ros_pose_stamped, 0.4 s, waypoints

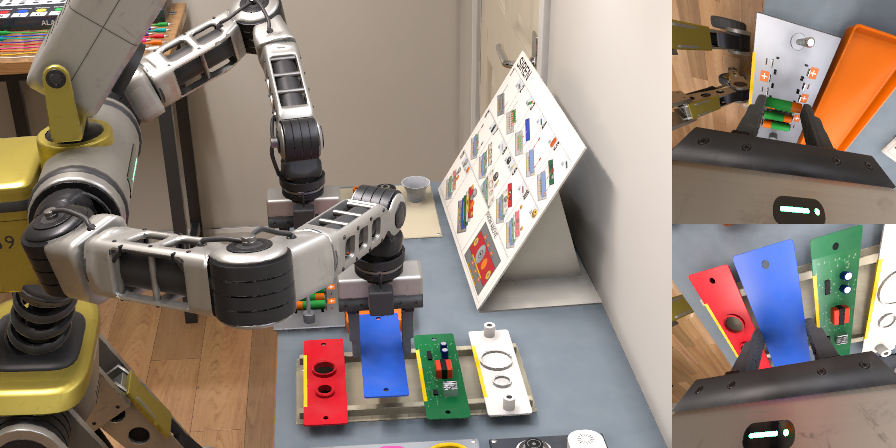R 434 -175 59, 0 0 -100, 100 -6 0, 57. L 349 84 53, 0 0 -100, 100 -5 0, 49. Base. Camera 306 -1413 912, 5 88 -47, 100 -8 -5
right_pose: {position: {x: 0.4342, y: -0.1752, z: 0.0588}, orientation: {x: -0.727, y: -0.687, z: 0.000, w: 0.000}}
right_gripper: {position: 0.0569}
left_pose: {position: {x: 0.3490, y: 0.0837, z: 0.0530}, orientation: {x: -0.725, y: -0.688, z: 0.001, w: 0.001}}
left_gripper: {position: 0.0488}
base: {forward: 0.0000, left: 0.0000, turn_left: 0.000}

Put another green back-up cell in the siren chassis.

right_pose: {position: {x: 0.4340, y: -0.1751, z: 0.0587}, orientation: {x: -0.727, y: -0.687, z: 0.000, w: 0.000}}
right_gripper: {position: 0.0508}
left_pose: {position: {x: 0.3486, y: 0.0843, z: 0.0423}, orientation: {x: -0.726, y: -0.687, z: 0.001, w: 0.000}}
left_gripper: {position: 0.0418}
base: {forward: -0.0001, left: 0.0000, turn_left: 0.000}
